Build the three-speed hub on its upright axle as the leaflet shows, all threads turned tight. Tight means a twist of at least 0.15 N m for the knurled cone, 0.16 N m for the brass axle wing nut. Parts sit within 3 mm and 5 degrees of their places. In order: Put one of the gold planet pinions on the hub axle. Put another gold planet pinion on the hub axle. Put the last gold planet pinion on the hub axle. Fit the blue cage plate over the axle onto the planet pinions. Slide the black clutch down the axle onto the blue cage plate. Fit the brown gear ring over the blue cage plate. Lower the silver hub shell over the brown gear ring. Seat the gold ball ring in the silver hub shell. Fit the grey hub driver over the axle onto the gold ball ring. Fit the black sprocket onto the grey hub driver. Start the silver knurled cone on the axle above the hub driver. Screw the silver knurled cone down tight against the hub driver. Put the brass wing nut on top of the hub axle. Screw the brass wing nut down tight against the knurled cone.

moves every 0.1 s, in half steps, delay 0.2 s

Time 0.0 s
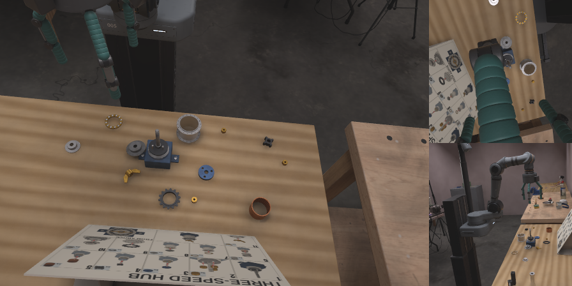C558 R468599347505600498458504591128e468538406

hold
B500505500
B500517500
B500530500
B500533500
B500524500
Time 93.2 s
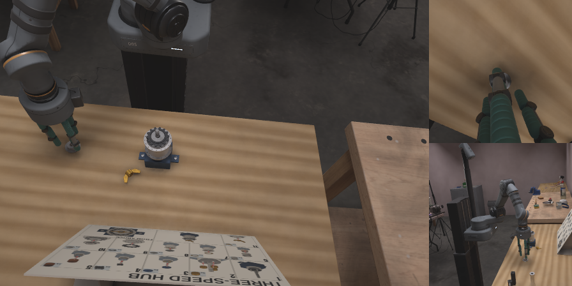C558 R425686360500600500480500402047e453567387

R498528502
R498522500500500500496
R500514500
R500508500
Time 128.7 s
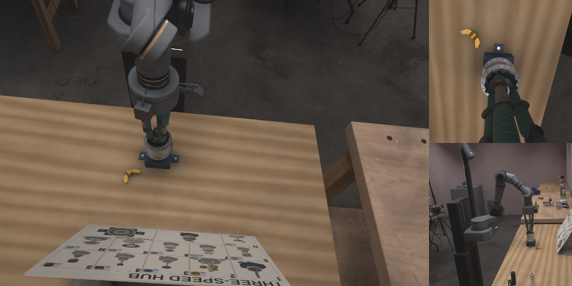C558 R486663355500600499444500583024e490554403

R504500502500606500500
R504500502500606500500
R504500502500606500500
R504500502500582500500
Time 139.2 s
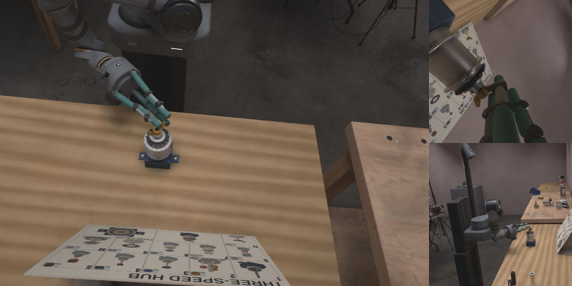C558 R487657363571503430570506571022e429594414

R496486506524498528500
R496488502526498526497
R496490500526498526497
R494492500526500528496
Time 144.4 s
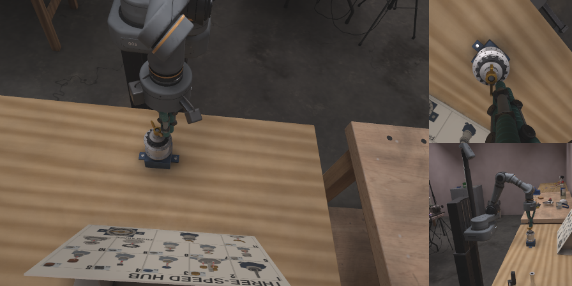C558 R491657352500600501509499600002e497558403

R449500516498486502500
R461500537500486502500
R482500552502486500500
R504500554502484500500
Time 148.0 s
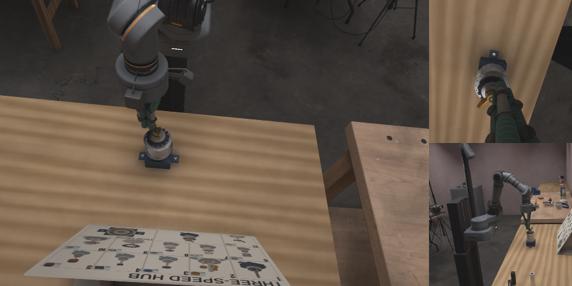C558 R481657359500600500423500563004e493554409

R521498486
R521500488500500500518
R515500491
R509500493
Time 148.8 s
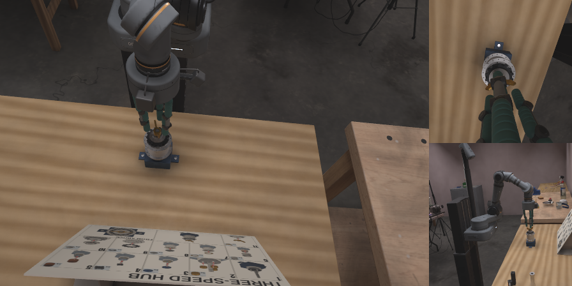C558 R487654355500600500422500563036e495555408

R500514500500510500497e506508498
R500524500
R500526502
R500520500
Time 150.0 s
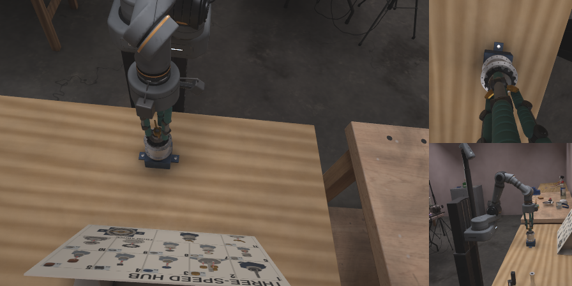C558 R487660355500600500426500567031e495556406

hold
hold
hold
R502500500500500500494
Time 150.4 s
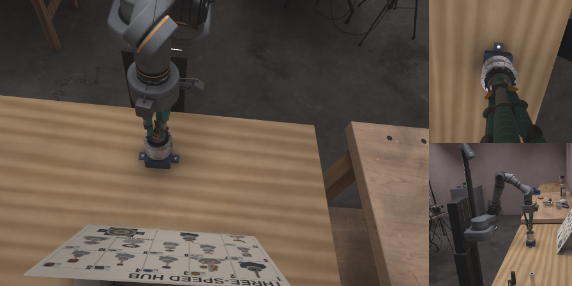C558 R487660355500600500425500567019e495556406

R502500500500524500500
R502500500500566500500
R502500500500596500500
R502500500500608500500
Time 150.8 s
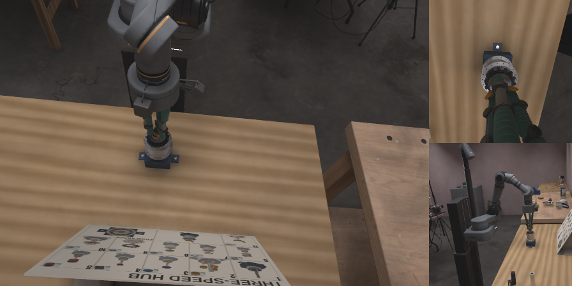C558 R487660355500600500441500581018e495557406

R502500500500610500500
R502500500500608500500
R502500500500586500500
R502500500500544500500
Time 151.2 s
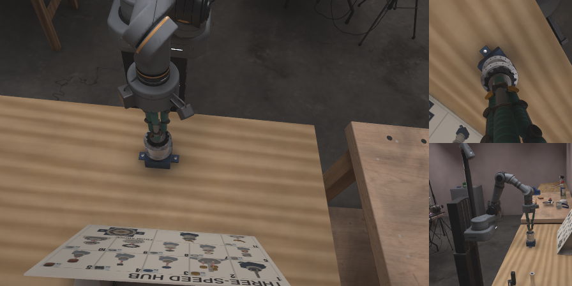C558 R487660355500600500516500599018e496557406

hold
hold
R500500502500506498510
R500500502500506498508
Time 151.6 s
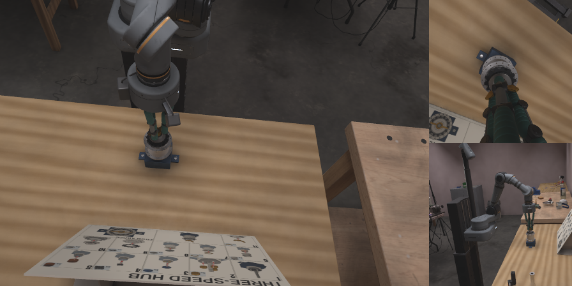C558 R487660355500600500532500595019e496557406

R500500502500506500500
hold
R500496500
R500476498
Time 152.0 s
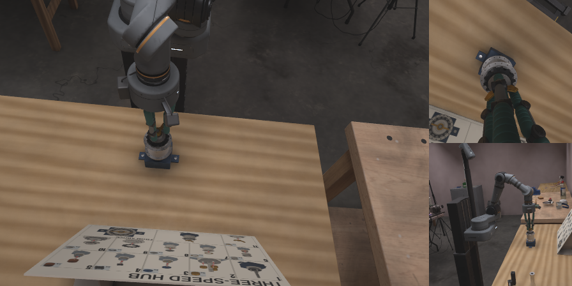C558 R487660355500600500534500594027e496557406

R498452500500500500514
R498432506498500500500
R497422512496500498530
R497424516496500498500
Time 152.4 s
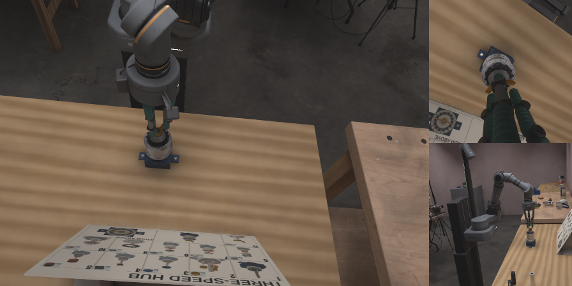C558 R487653355500600500534500594028e496556408

R497430514496500498530
R499442512496500500500
R499454510498500500515
R499470508
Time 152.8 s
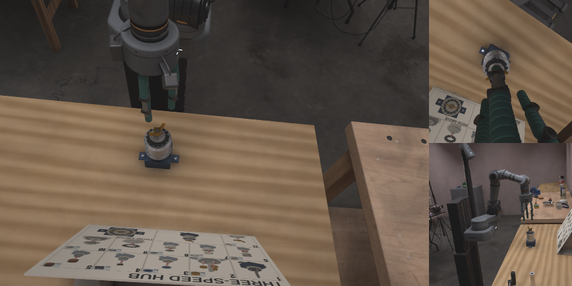C558 R486636359501600495534504594064e497553419

R498486504500500500500
R498496500
hold
hold
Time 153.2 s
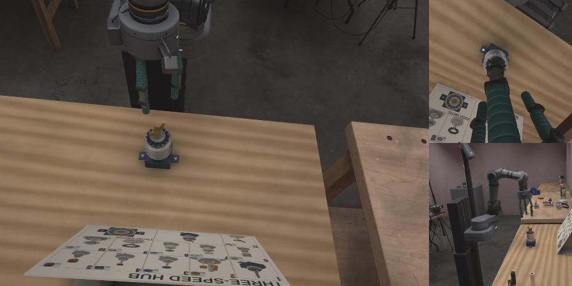C558 R486631360501600494534505594070e497553421

hold
hold
hold
hold
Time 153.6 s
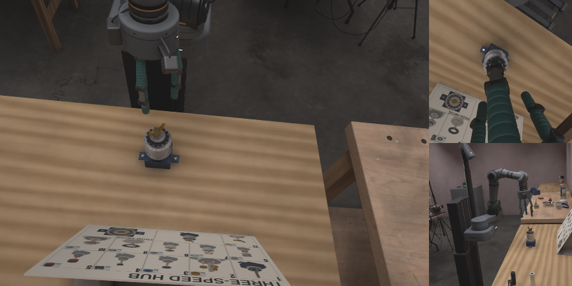C558 R486631360501600495534505594070e497553421

hold
hold
hold
hold
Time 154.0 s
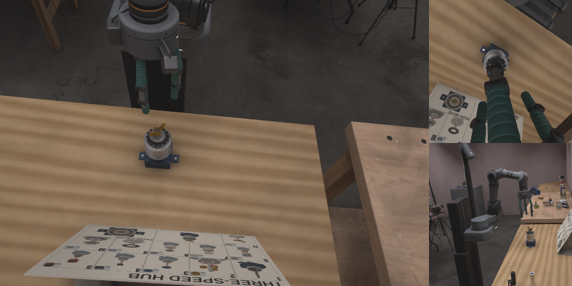C558 R486631360501600495534505594070e497553421

done
